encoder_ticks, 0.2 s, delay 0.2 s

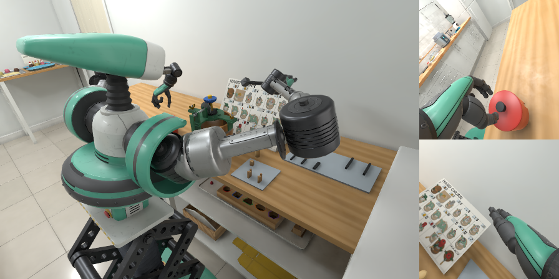R joints 135 59 -120 110 58 -34 57, 624 -171 303, 43 14 -89, 85 27 45, 30, tips 56 104 74, 27 144 97, 5 153 102, -18 145 97, -40 123 85. L joints 120 57 -116 82 83 -115 147, 493 451 181, -1 0 -100, 63 -78 0, 41, tips 15 -19 125, 23 -75 125, 6 -75 125, -10 -40 66, -22 -39 60. Torso joints 205. Base. Camera -188 -598 669, 59 62 -52, 68 -73 -9
3589,2716,680,3305,2705,1656,2697,30,56,104,74,27,144,97,5,153,102,-18,145,97,-40,123,85,3413,2697,727,2977,2991,740,3720,41,15,-19,125,23,-75,125,6,-75,125,-10,-40,66,-22,-39,60,205,0,0,2048

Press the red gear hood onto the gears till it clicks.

3590,2717,680,3305,2706,1656,2696,30,55,104,74,27,143,97,5,153,102,-18,145,97,-40,124,85,3381,2696,729,2968,2996,760,3752,42,15,-19,125,23,-75,125,6,-75,125,-10,-40,66,-21,-39,59,205,0,0,2048
